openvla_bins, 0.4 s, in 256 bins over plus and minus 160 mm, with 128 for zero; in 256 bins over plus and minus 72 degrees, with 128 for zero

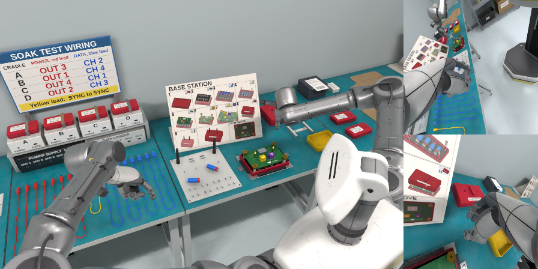R 341 -50 1430, -2 76 65, 38 -59 71, 31, tips 15 27 134, 25 75 135, 7 74 135, -10 43 71. L -214 203 953, -11 81 58, -80 28 -53, 0, tips 27 -85 102, 31 -119 131, 6 -44 70, -11 -41 63. Base. Camera 998, -1 -76 -65

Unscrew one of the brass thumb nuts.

114 164 102 129 181 171 77 128 128 128 128 128 128 128 128 128 128 128 128 128 128 128 128 128 128 0 128 128 128 128 128 128 128 128 128 128 128 128 128 128 128
